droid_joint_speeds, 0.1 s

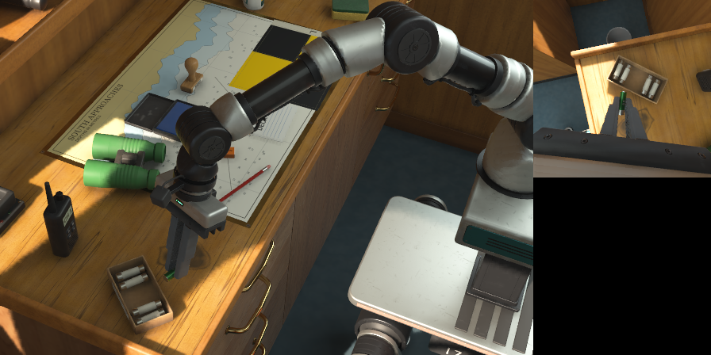R joints -33 52 19 61 -10 56 -21, 515 497 63, 8 24 -97, 93 -36 -1, 13. Torso joints 195. Camera 84 1216 1131, 25 -66 -71, -92 -40 4

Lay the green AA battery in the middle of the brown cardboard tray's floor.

[-0.28, 0.68, -0.21, -1.29, -0.01, 0.53, 0.55, 1.00, 0.000]
